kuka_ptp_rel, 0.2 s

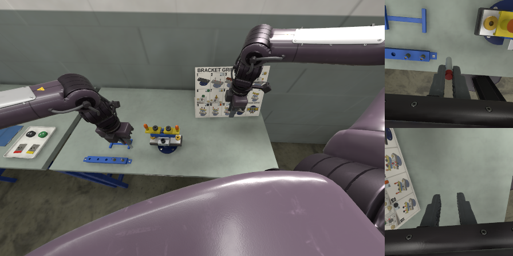R joints 131 60 -133 116 -76 14 70, 427 -298 233, 0 0 -100, -94 33 0, 25. L joints 106 42 -115 109 -73 6 -45, 451 179 172, 0 0 -100, -35 -94 0, 11. Torso joints 800. Base. Camera 123 -21 678, 52 -16 -84, -30 -96 0

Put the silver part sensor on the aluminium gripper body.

R: PTP_REL {A1 0.22, A2 -0.01, A3 0.09, A4 0.04, A5 -0.21, A6 0.19, A7 0.03}
L: PTP_REL {A1 3.25, A2 -6.75, A3 -0.20, A4 0.68, A5 1.09, A6 3.45, A7 7.21}
L: GRIP(0.3)
SET_torso({t1 -1.6})
